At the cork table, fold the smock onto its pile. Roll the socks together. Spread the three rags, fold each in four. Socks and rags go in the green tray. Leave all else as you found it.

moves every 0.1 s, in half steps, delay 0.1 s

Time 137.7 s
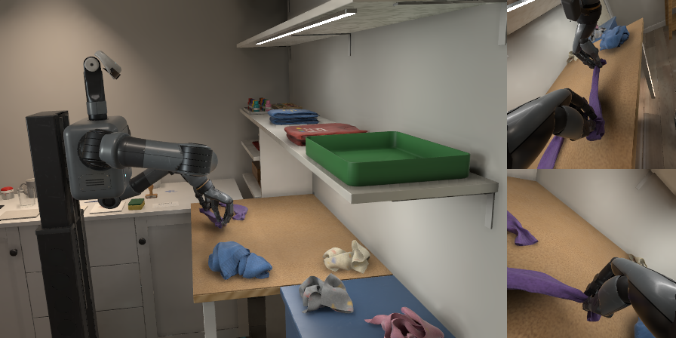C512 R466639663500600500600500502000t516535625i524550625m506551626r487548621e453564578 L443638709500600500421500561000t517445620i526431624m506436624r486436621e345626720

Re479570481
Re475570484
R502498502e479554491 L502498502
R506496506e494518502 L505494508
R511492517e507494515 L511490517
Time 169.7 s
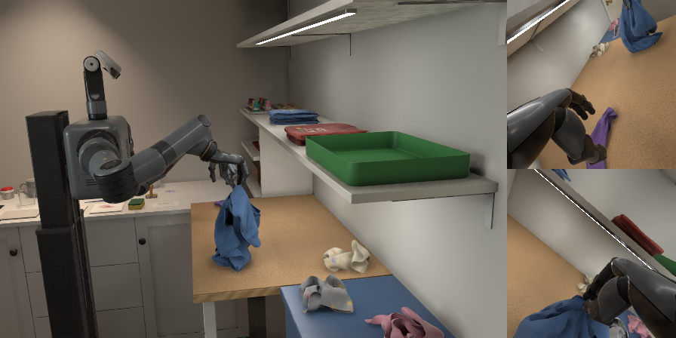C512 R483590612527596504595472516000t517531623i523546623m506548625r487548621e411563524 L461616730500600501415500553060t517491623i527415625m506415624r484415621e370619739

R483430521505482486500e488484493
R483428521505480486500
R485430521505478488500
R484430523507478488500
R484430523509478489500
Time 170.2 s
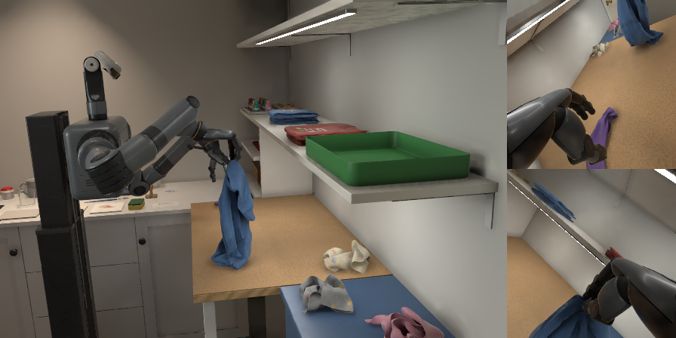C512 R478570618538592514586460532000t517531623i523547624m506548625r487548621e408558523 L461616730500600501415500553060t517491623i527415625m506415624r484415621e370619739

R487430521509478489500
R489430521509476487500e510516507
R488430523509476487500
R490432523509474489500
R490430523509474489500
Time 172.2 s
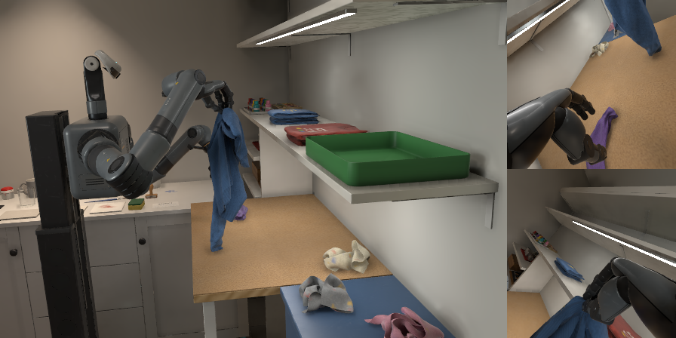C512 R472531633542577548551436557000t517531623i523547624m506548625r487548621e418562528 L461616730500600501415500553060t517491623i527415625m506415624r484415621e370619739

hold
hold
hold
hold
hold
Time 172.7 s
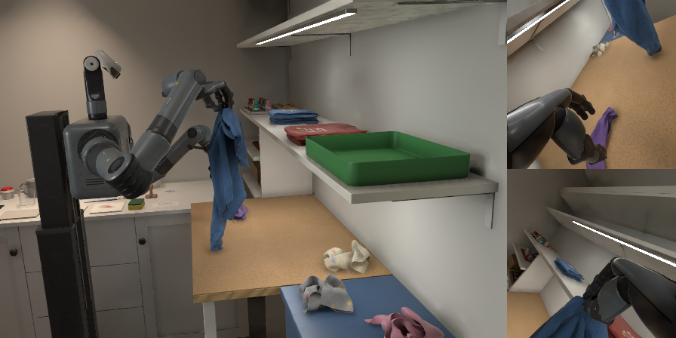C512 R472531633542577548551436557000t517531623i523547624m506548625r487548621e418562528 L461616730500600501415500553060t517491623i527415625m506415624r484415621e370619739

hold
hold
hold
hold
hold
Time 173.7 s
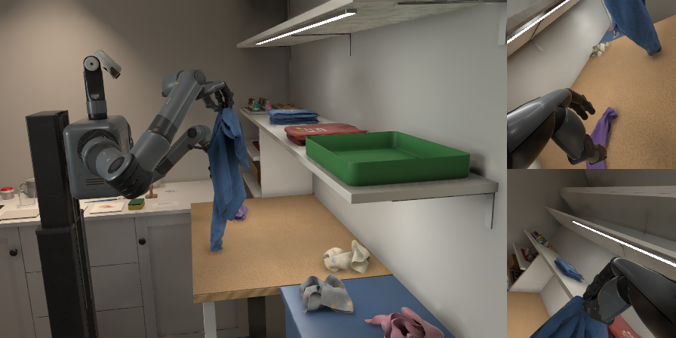C512 R472531633542577548551436557000t517531623i523547624m506548625r487548621e418562528 L461616730500600501415500553060t517491623i527415625m506415624r484415621e370619739

hold
hold
hold
hold
hold
R501498490500504500500
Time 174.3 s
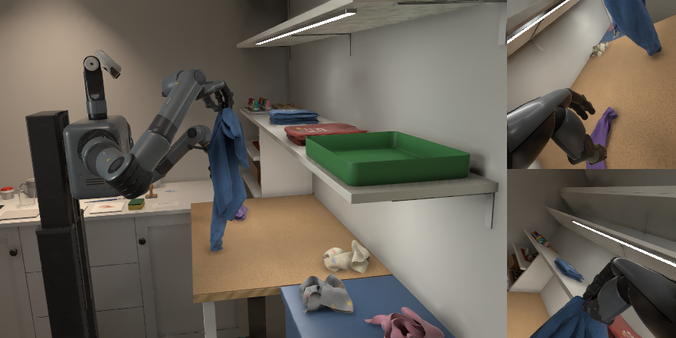C512 R472531633542577548551436557000t517531623i523547624m506548625r487548621e418562528 L461616730500600501415500553060t517491623i527415625m506415624r484415621e370619739

R502498476500508500500 L498500500500498500500
R503498462500512500500 L496500500
R505496452500516500500 L494498500
R508494440498522502500 L492498501
R509494430498526502500 L492500503500498500500
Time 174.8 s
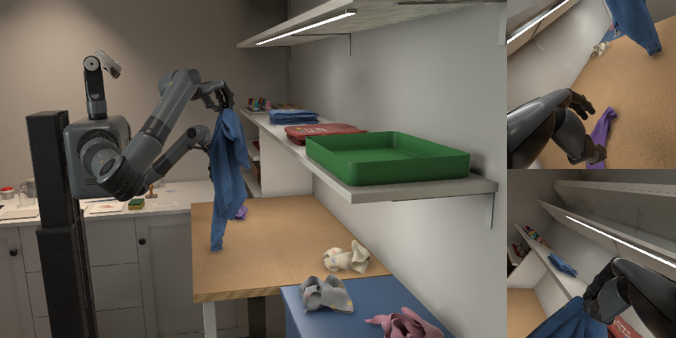C512 R473531626546577545555436554000t517531623i523547624m506548625r487548621e412563525 L461616730500600501414500552060t517491623i527415625m506415624r484415621e369619739

R509496426498528502500 L492500503
R509496426498528502500 L492500503498498500500
R511496427498530502500 L490500503500498500500
R511496427498532502500 L490500503500498500500
R511496427498532502500 L490500505500498500500
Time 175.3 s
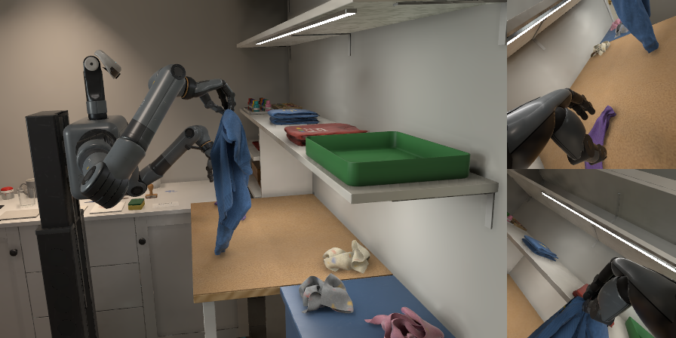C512 R477529605555578530569437537000t517532623i523547624m506548625r487548621e403566522 L458616731500600500414500550060t517491623i527415625m506415624r484415621e367619738

R511496427498532502500 L488500505500496500500
R513496427498532504500 L485500507500496500500
R515496429498534504500e492494497 L483498509500496500500
R518498435498534506500 L477500512500494500500
R520502447497528510500 L471500518500492502500
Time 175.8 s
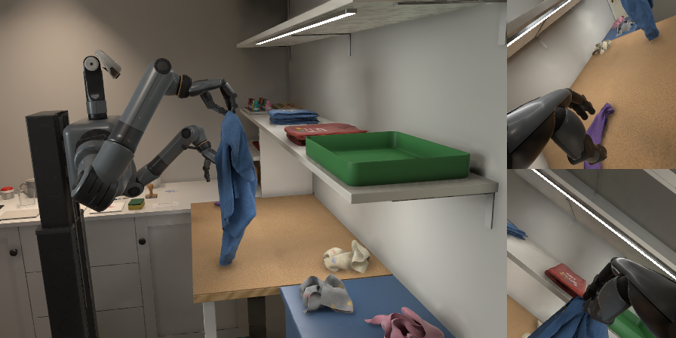C512 R480529584559580512578440515000t516532623i523547624m506548625r487548621e399567520 L455616732501600500412500547060t517491623i527415625m506415624r484415621e363620738

R515524485497518514500 L469500520500492502500
R508550523497506514500 L473502518500492500500
R505562540497502512500 L481504517500494500500
R505564542499500512500 L485502515500496500500
R503564542499500512500 L487502511500496500500
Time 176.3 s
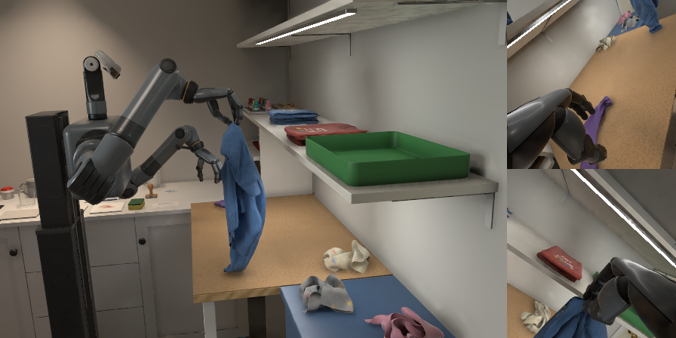C512 R483538582551586503586449505000t516532623i523547624m506548625r487548621e398562519 L448616737500600500409500541060t517491623i527415625m506415624r484415621e356621736

R501564542499500512500 L487502511500496500500
R501562542499500512500 L487502511500496500500
R501562542499500510500 L489502511
R501562544499498510500 L489502511500496500500
R501562546501498510500e517462509 L489502511
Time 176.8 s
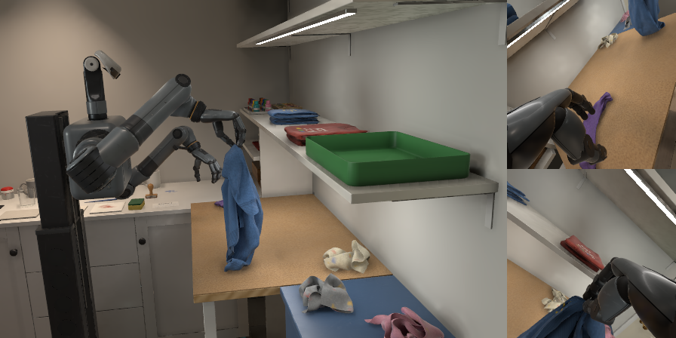C512 R484556593541591502591459505000t516532623i523547624m506548625r487548621e398555520 L445617740501600500408501538060t517491623i527415625m506415624r484415621e353621735

R501560546501500510500e529474510 L489502509500496502500
R501560546499500510500e549504515 L489504509500496502500
R503560546499498508500e557534518 L489504509
R503562548499496508500e561546520 L489502507500498500500
R501560548499498510500 L489502507500496500500
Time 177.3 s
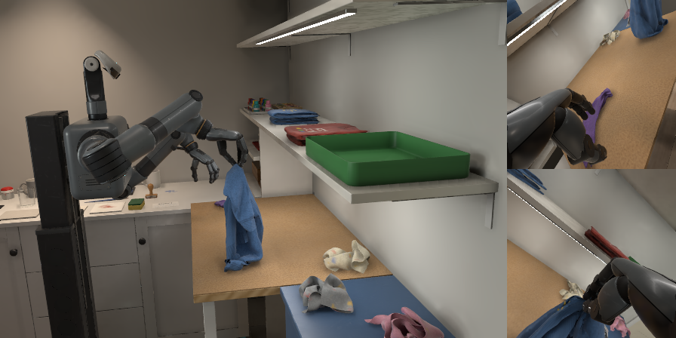C512 R484571604534594501594466505000t516532623i523547624m506548625r487548621e409553523 L442617743500600500406500535060t517491623i527415625m506415624r484415621e350621734

R499558548499498508500 L491502507
R499560548499496508500 L491502507500498500500
R499560550499496508500 L491504509500498500500
R501558550500496506500 L491504507500498500500
R501556550500496506500 L491502507500496500500
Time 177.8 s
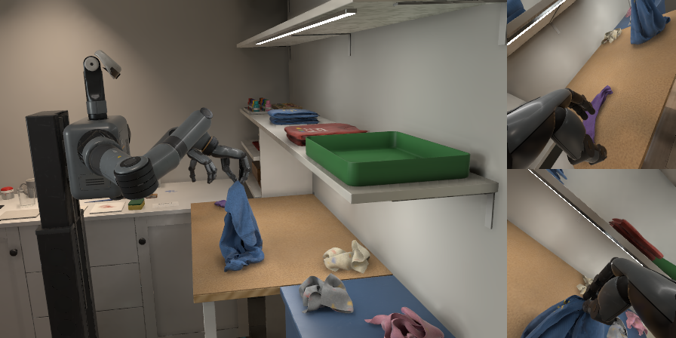C512 R484590619525597502596475508000t516532623i523547624m506548625r487548621e423565531 L439618745500600500405500533060t517491623i527415625m506415624r484415621e348621733

R499556550499496508500 L491502507
R499556550499496508500 L491502507500498500500
R500556552500496506500e527546544 L491502507500498500500
R500554554500496506500 L491502507500498500500
R498552556500496506500 L491504507500496500500
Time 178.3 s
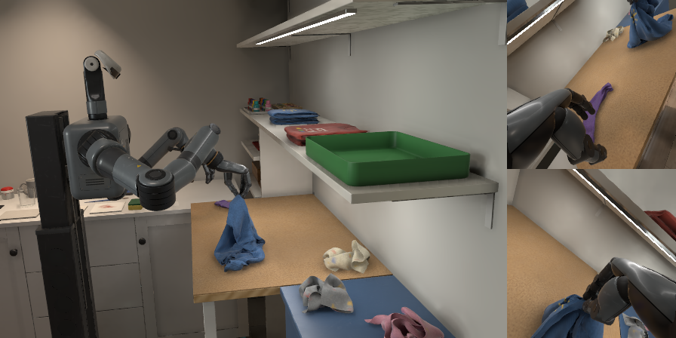C512 R485606633518598502598482512000t516532623i523547624m506548625r487548620e432577542 L437619747500600500405500530060t517491623i527415625m506415624r484415621e346621732

R498550556500496506500 L492504505
R498550558500498506500 L490504505500496500500
R500548558500498506500 L489502507
R500546560500496506500 L491502507500496500500
R498546562500496506500e514528555 L491504507
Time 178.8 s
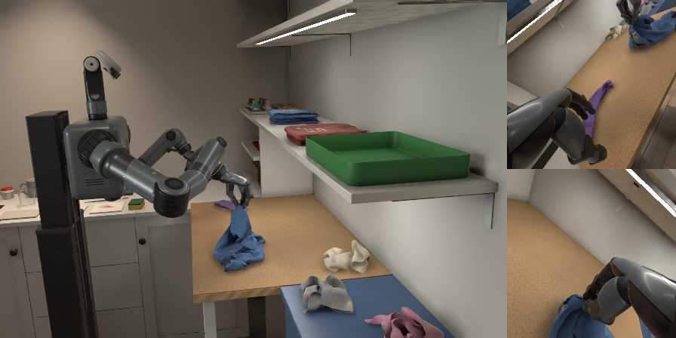C512 R484619647512599501598488515000t516532623i523547624m506548625r487548620e439585556 L435620749500600500404500527060t517491623i527415625m506415624r484415621e343621730

R498544562500496506500e512528557 L491504507500496500500
R498542564500496506500e518510555 L491504507
R498542564500496506500e522494556 L491504507500496500500
R498542564500496506500e522486558 L491504507500496500500
R500540564500496504500e520486559 L492504505500496500500
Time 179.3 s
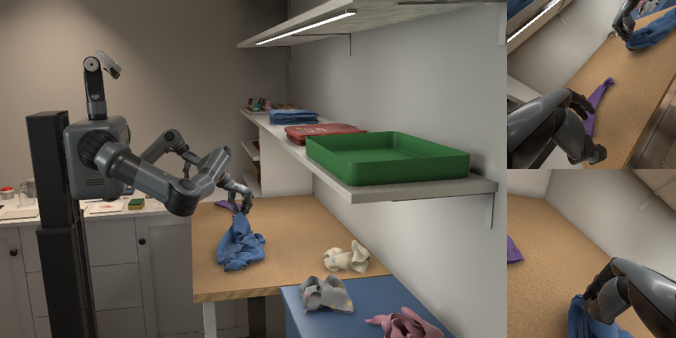C512 R484632665506600501598494518000t516532623i523547624m506548625r487548620e444589572 L432621751500600500403500524060t517491623i527415625m506415624r484415621e341621729

R500536564500496504500e518486561 L494504506500496500500
R498532558500496504500e514486555 L494502506
R497526548500496504500e507494547 L494502506500498500500
R498518534 L496502504500498500500
R498512524
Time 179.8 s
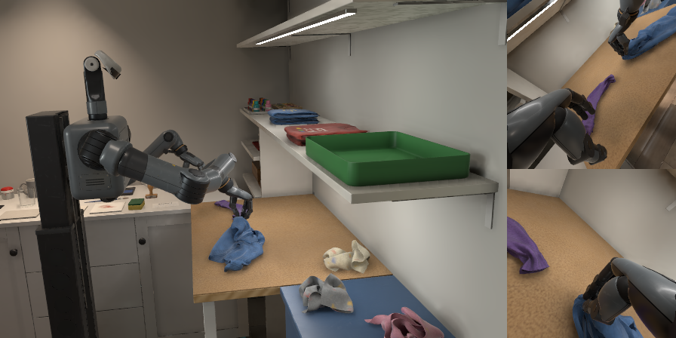C512 R484642681501600499598499522000t516532623i523547624m506548625r487548620e448586588 L431622753500600500402500521060t517491623i527415625m506415624r484415621e340621728

R499506512 L498500500
hold
R500500500502500500500
hold
hold
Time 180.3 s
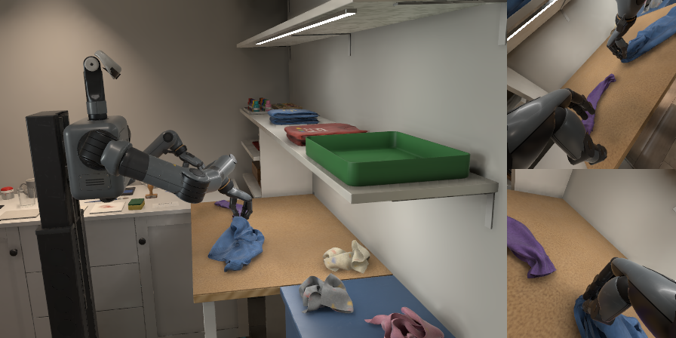C512 R483645686501600500597499523000t516532623i523547624m506548625r487548620e448586591 L430622753500600500402500520060t517491623i527415625m506415624r484415621e339621727

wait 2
Rt504527490i499486493m500492496r500502501
Rt502512496i500502499m500506499r499513502
Rt501490501i502524503m500520501r498523502
Rt501479501i503534501m500529500r497530500
Rt500474502i503531501m500524500
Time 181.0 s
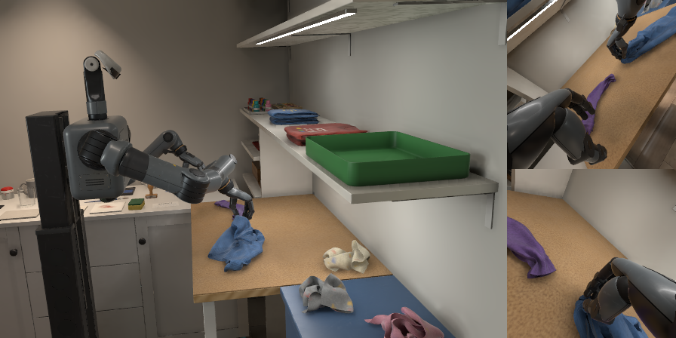C512 R483645686501600500597499523013t517531622i525559625m506561625r486564623e448586591 L430622753500600500402500520060t517491623i527415625m506415624r484415621e339621727

Rt500485500i502517498r499511499
Ri501505499m500508499r499505499
Rm500504500
hold
Rr500501500
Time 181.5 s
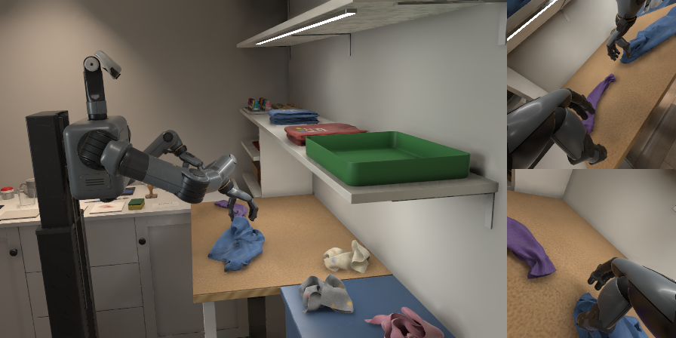C512 R483645686501600500597499523055t517511623i527582625m506582625r484582621e448586591 L430622753500600500402500520060t517491623i527415625m506415624r484415621e339621727

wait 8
R500488500
R500472500
R498456498
R496444494
R495430488
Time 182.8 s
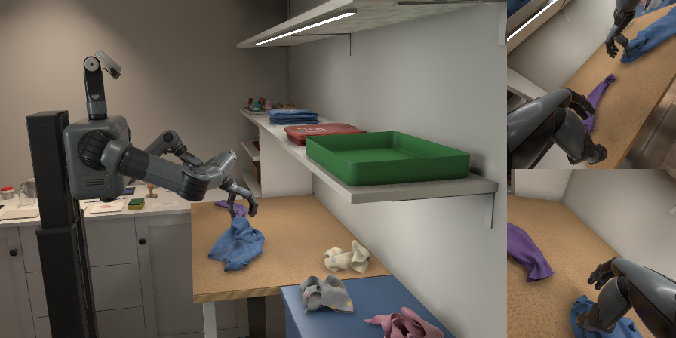C512 R483639686501600500597499523056t517511623i527582625m506582625r484582621e449584591 L430622753500600500402500520060t517491623i527415625m506415624r484415621e339621727

R489422479e509472479
R484426463e506476466
R481434449498502500500e503478452
R478442436500502498500
R477450430500504498500
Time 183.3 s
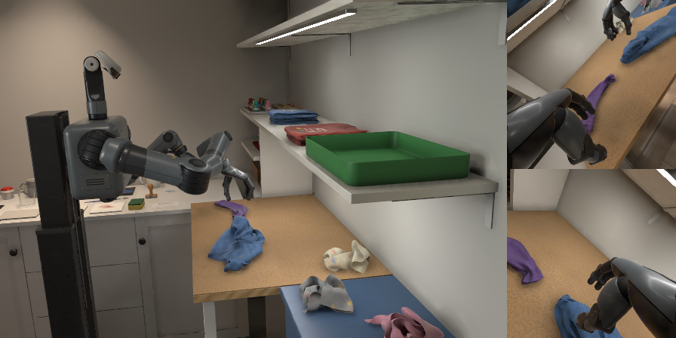C512 R480620678501600500598499522055t517511623i527582625m506582625r484582621e451577582 L430622753500600500402500520060t517491623i527415625m506415624r484415621e339621727

R475460424498504498500
R475466422498504498500
R473474420500504498500e475490424
R473478418500504498500
R474484416500504498500
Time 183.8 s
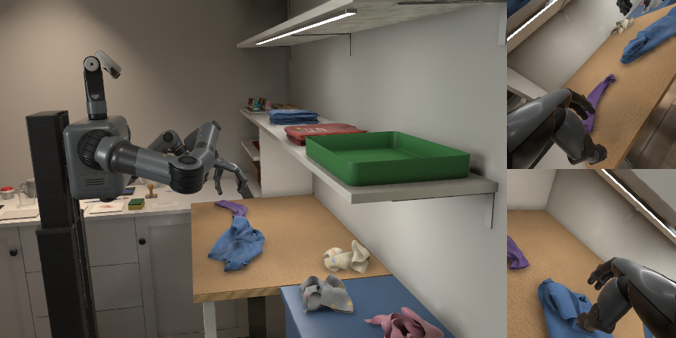C512 R473608657505600501598495519055t517511623i527582625m506582625r484582621e447572563 L430622753500600500402500520060t517491623i527415625m506415624r484415621e339621727

R476488416500504496500
R477492426
R480496441498504500500
R487498457
R492500469500502500500
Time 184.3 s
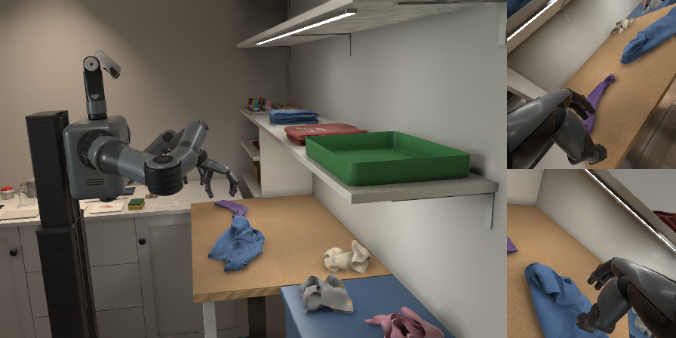C512 R466605637508600501598492516055t517511623i527582625m506582625r484582621e436566543 L430622753500600500402500520060t517491623i527415625m506415624r484415621e339621727

R497500484
hold
hold
R500502500
hold
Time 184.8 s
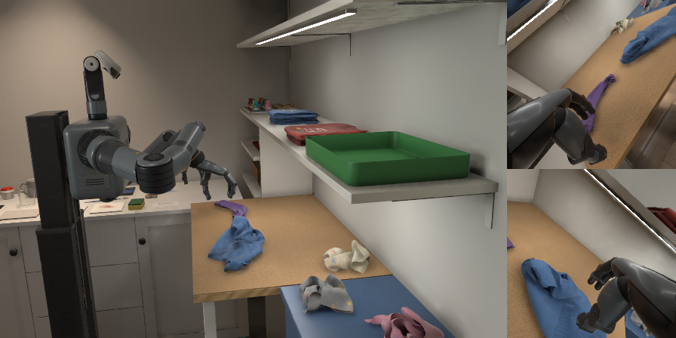C512 R465605633508600501599492515055t517511623i527582625m506582625r484582621e432564539 L430622753500600500402500520060t517491623i527415625m506415624r484415621e339621727

R498502502502500500500
R494504506506500502500
R487506511511502509500
R479510519517504513500
R472514526525504518500
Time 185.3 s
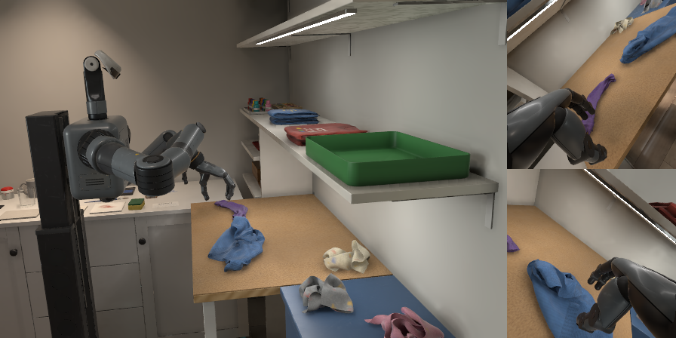C512 R464606634505600505599495514055t517511623i527582625m506582625r484582621e431565538 L430622753500600500402500520060t517491623i527415625m506415624r484415621e339621727

R466514532530506524500
R460512535536510529500e485520491
R455508541544514533500e479520487
R449502545549518541500e475524486
R449492547553522548500e471528484
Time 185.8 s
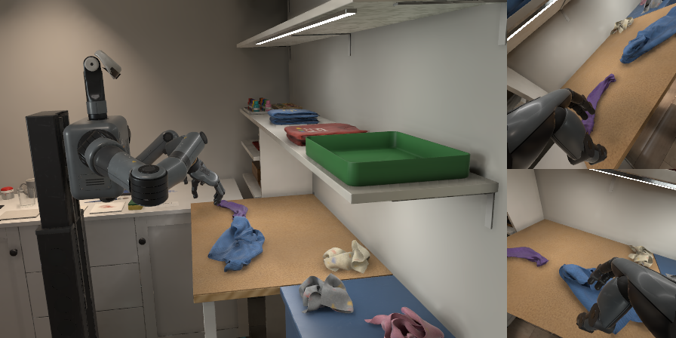C512 R451609646480589541598519506055t517511623i527582625m506582625r484582621e428571536 L430622753500600500402500520060t517491623i527415625m506415624r484415621e339621727

R451478549558528554500e467530484
R455466547562532562500e463530483
R465454542566538569500e457532481
R480442533567544577500e453532481
R499432522571548583500e447530480
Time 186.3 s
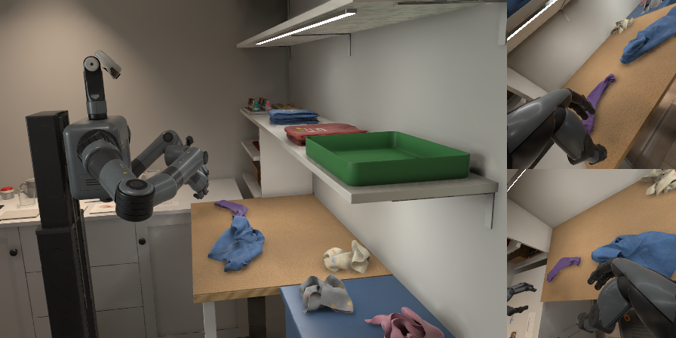C512 R439599660465533588574567504055t517511623i527582625m506582625r484582621e419579532 L430622753500600500402500520060t517491623i527415625m506415624r484415621e339621727

R522428507572554591500e443528480
R547432487574558597500e439526482
R571442465575562601500e435524482
R588458438577566605500e431522483
R602482411581570608500e425518483
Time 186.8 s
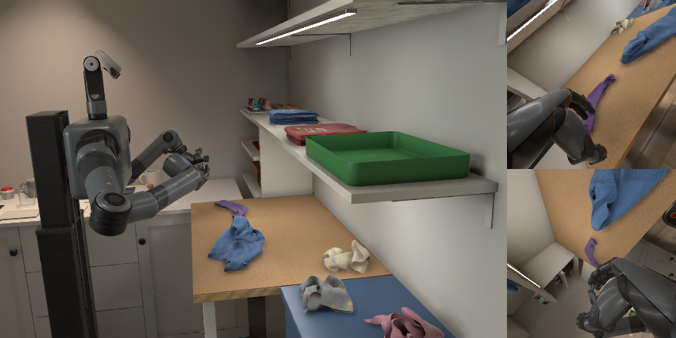C512 R450580659515462591514592536055t517511623i527582625m506582625r484583621e404586527 L430622753500600500402500520060t517491623i527415625m506415624r484415621e339621727

R610512385585574608500
R610540357587580606500
R604566329589588600500e425502489
R589580308588594590500e432498493
R572580296583594576500e440500498
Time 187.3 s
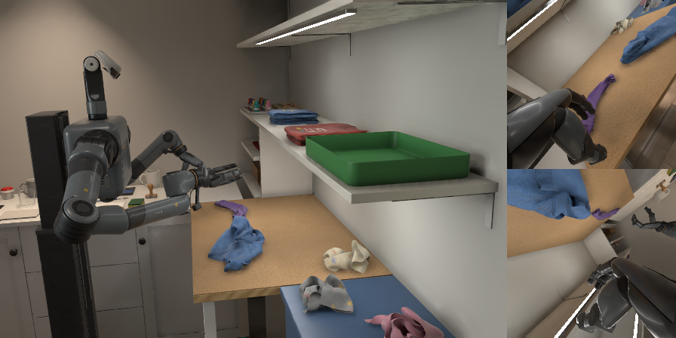C512 R484588616599486503500524597055t517511623i527582625m506582625r484583621e384588523 L430622753500600500402500520060t517491623i527415625m506415624r484415621e339621727

R551570305570588561500e454504501
R534554320559580548500e466508504
R521540337549570539500e476510506
R510528350544562533500e481512507
R499522370542556529500e485514507
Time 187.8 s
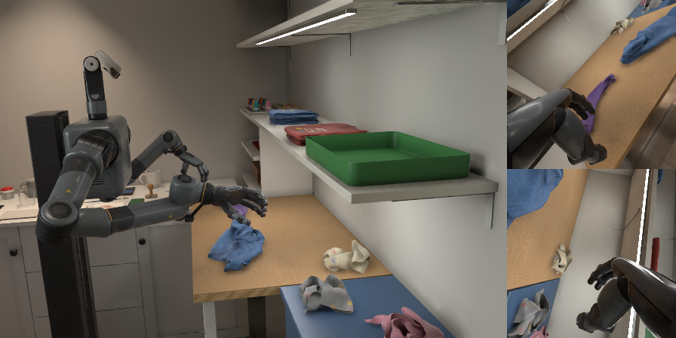C512 R494605565569549447567484573055t517511623i527582625m506582625r484583621e372588523 L430622753500600500402500520060t517491623i527415625m506415624r484415621e339621727

R490518385542550529500e489514507
R483516403542542527500e489514509
R473516418542534527500e489512509
R468514434542530525500e489512507
R463512447542526525500e490510505
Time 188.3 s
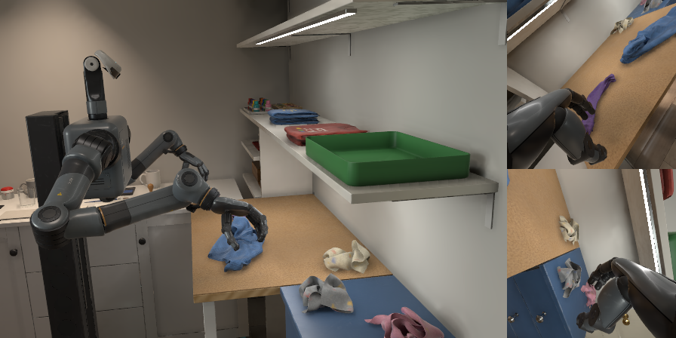C512 R488612537530584454593485533055t517511623i527582625m506582625r484583621e368592525 L430622753500600500402500520060t517491623i527415625m506415624r484415621e339621727

R461508461541520523500e489510507
R460504473541516521500
R459500483541512519500
R460496491537508515500
R462492495535506512500
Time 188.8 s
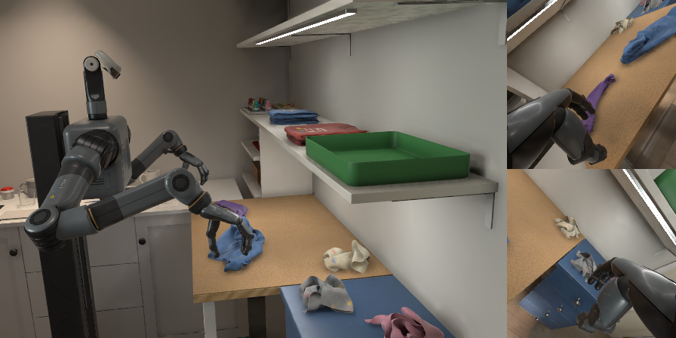C512 R476614530507599488599495514055t517511623i527582625m506582625r484583621e364594527 L430622753500600500402500520060t517491623i527415625m506415624r484415621e339621727

R464488500533504512500
R468484504531500510500
R472484506530498508500
R474482506526498506500
R476482506522498505500
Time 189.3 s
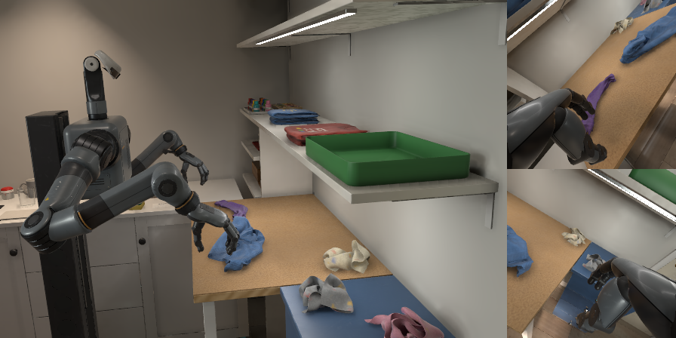C512 R467610532498598518599500512055t517511623i527582625m506582625r484583621e361596529 L430622753500600500402500520060t517491623i527415625m506415624r484415621e339621727

R478484506518498503500
R481484507514496501500
R486488505512496503500
R490490503510498503500
R494494502e496496498
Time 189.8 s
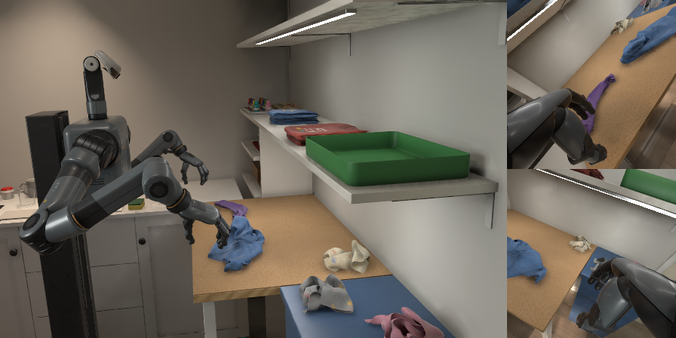C512 R461606534495595532599500515055t517511623i527582625m506582625r484583621e360597530 L430622753500600500402500520060t517491623i527415625m506415624r484415621e339621727

R498498500502500500500e496494498
hold
hold
R500500500 L500500498t500498500m500501500r500501500
L507498490t500493500i500505500m500505500r500505500
L515496479500502500500
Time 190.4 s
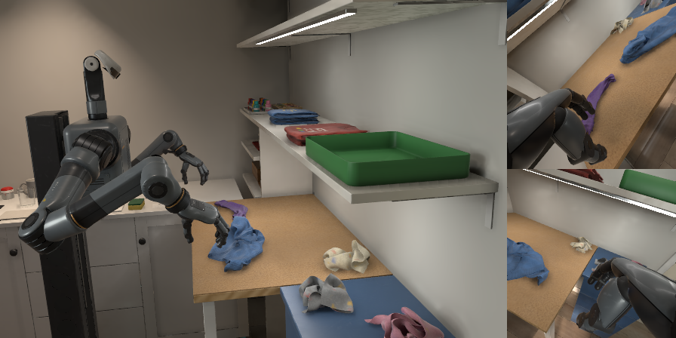C512 R461606534495594534599500515055t517511623i527582625m506582625r484583621e359597530 L430622753500600500402500520060t517491623i527415625m506415624r484415621e339621727

L526494466500506500500i500505500m500505500r500505500e522506505
L533492454500508502500t500501500i500501500m500501500r500504500e528506508
L542490441500510500500t501494500i500504500m500502500e536506508
L547490431500512500500t500499500i500502500m500502500e553518492
L549490425500514500500t500495500i500503500e563520482
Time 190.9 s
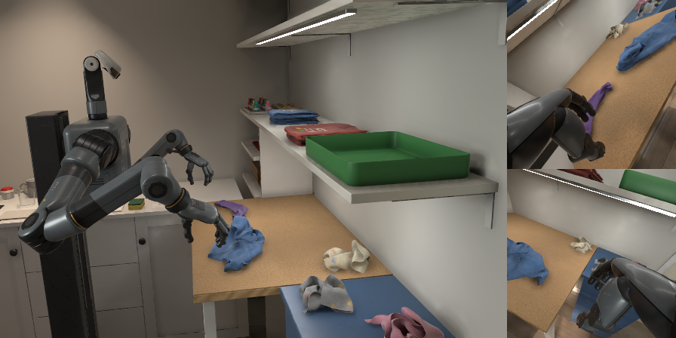C512 R461606534495594534599500515055t517511623i527582625m506582625r484583621e359597530 L438620742500600500403500526048t517485623i527421625m506420625r485422621e345622729

L549490423500514500500t501488498i499507499m500505499e555512492
L547494423500512500500t500501500i500501500m500501500
L545494423500512500500
L545494423500512498500
L543496421500512498500
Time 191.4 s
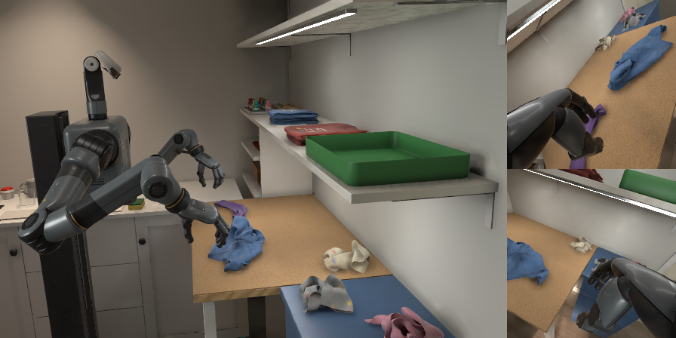C512 R461606534495594534599500515055t517511623i527582625m506582625r484583621e359597530 L450618721499600500407499537040t517480623i526425625m506424624r485423621e360625728

L539498420498514500500
L538498418498514500500
L536498416500512500500e549502483
L532498416500512498500
L528500416498512498500
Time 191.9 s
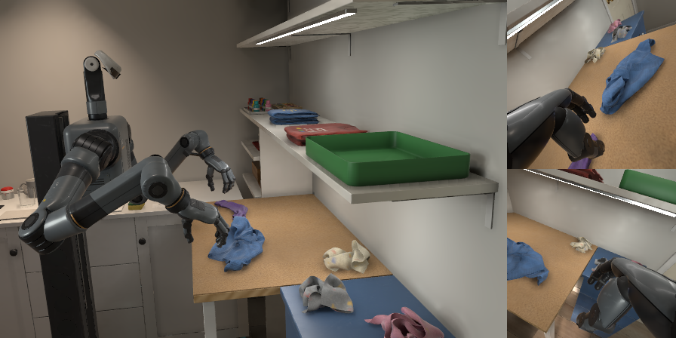C512 R461606534495594534599500515055t517511623i527582625m506582625r484583621e359597530 L460618701499600501412499547043t517483623i526424625m506423624r485423621e374625726

L526500416498512500500
L526502416500512500500
L526504416500512498500
L526506414498510498500
L524508413498510500500
